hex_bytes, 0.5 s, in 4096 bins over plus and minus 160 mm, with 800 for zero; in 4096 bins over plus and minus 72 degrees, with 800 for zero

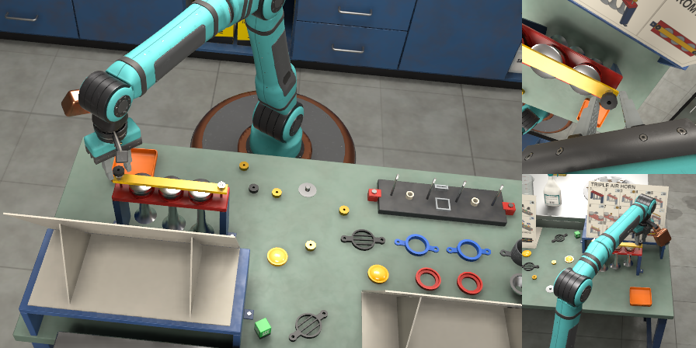R -259 1153 961, 0 100 0, -81 0 -58, 34. Camera 1374, 4 77 64, 100 -5 0

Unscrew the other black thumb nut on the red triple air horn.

7FC8068007FA804C59DDC
